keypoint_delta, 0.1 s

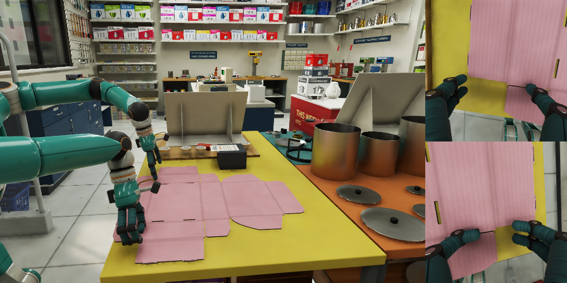R -183 424 584, 21 96 -20, 4 -22 -98, 48, tips 0 -33 129, 12 32 131, -12 32 130. L -222 408 1003, 17 98 14, 13 12 -98, 102, tips 0 61 145, 12 -58 147, -12 -58 147. Base. Camera 1254, 0 29 96, 100 0 0

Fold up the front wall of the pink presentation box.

R482506498497502502499498493t500498501i500500500m500500500 L480506497495502509499498499t500499501i500500500m500500500
